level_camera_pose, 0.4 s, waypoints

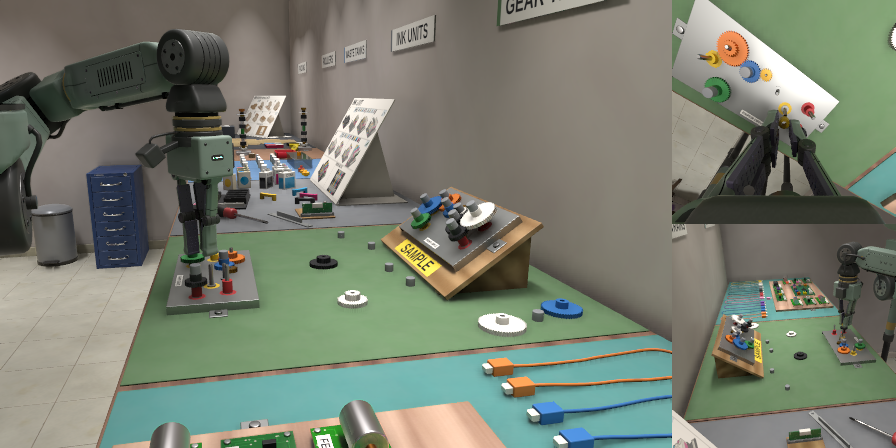R -185 201 737, 0 100 0, 73 0 -69, 13. Base. Camera 1102, 0 23 97, 100 0 0
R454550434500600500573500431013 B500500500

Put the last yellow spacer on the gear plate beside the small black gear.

R454550435499600499573500431000 B501500501
